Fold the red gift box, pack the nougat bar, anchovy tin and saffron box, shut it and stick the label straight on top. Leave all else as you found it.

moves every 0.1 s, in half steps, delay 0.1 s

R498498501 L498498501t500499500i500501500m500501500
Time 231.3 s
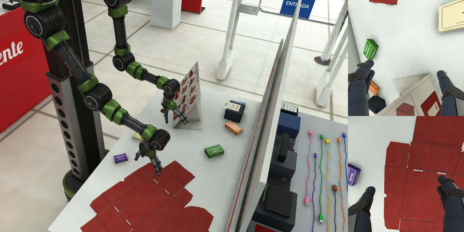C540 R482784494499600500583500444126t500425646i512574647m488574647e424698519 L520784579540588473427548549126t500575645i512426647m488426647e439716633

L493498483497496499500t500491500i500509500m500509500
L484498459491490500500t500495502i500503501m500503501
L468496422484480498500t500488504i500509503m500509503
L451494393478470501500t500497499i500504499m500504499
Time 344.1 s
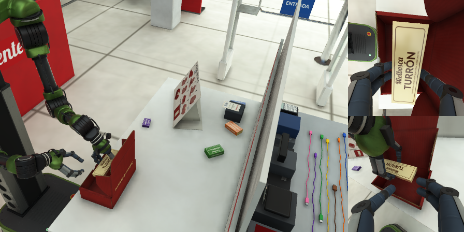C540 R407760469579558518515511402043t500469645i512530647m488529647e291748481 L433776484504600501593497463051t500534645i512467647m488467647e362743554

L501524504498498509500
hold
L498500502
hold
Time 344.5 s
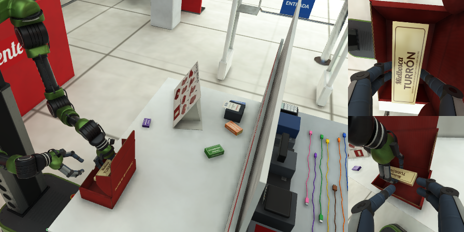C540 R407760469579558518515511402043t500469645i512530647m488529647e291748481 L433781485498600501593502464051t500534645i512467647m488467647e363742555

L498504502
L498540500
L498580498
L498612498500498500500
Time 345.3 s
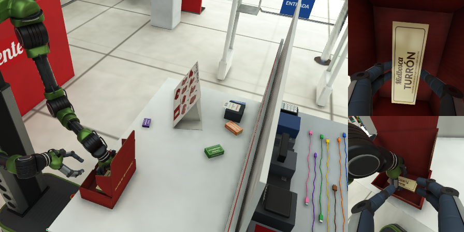C540 R407760469579558518515511402043t500469645i512530647m488529647e291748481 L434804484497600501593503465051t500534645i512467647m488467647e362743555

hold
L498508502
hold
L498500502
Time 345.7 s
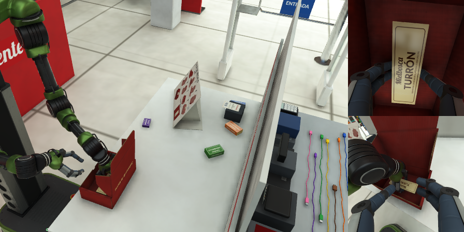C540 R407760469579558518515511402043t500469645i512530647m488529647e291748481 L433807484498600500593502465051t500534645i512467647m488467647e362743555

hold
R502496489494504501500 Lt500491499i500508499m500507499
R507494466484510504500 Lt500499500i500500501m500500501
R513486431472518504500 Lt500502500i500498500m500498500
R516478400460528505500 Lt500503500i500497500m500497500
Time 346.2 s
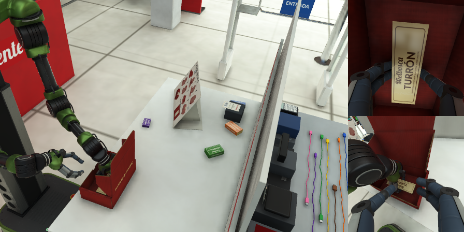C540 R408759464579560511511505401043t500469645i512530647m488529647e293748481 L433807484498600500593502465053t500536645i512465647m488465647e362743555

R515468376454534504500 L500486502t500504500i500496500m500497500
R510456364449540503500 L500462502t500508500i500492500m500492500
R504448362451542503500 L500434500t500516501i500485500m500485500
R496440364451542503500 L498418500t500522500i500479499m500478499
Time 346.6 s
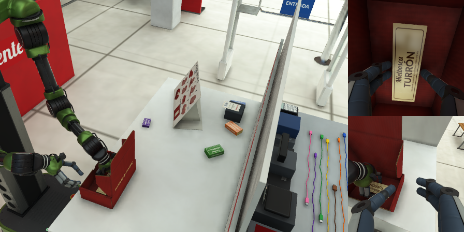C540 R410754443577561481492480402043t500469645i512530647m488529647e297749478 L434802484498600500594502465069t500544645i512458647m488458647e361743556

R486434368453542502500 L498412500t500523501i500478500m500478500
R479428371455542502500 L498412500t500522501i500476500m500476500
R474422375457542500500 L493404516499494504500t500514500i500484500
R466418378459544499500 L486390540496484509500t500510499i500490499m500490499
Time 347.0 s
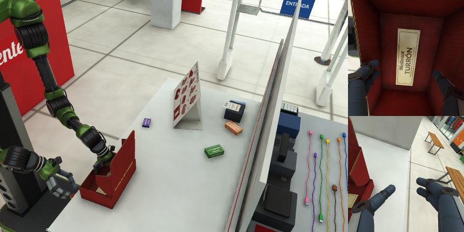C540 R408743421569553450471457414043t500469645i512530647m488529647e302748475 L433789484498600500594502465124t500571647i512430647m488430647e362743555

R463420391463540498500 L483372553484468518500
R464428412467536499500 L484354547464450522500
R472446439475526499500 L491348533447436526500m500499500
R482466465 L501354522436428527500
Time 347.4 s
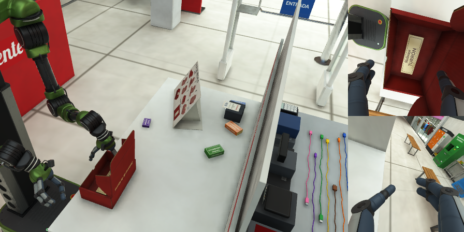C540 R402731405557542429456443431043t500469645i512530647m488529647e305748473 L431767491490598483599508486126t500575645i512427647m488426647e362744559

L512368518432424528500
L522382517432426528500
L530396524434426527500
L535408529437430529500
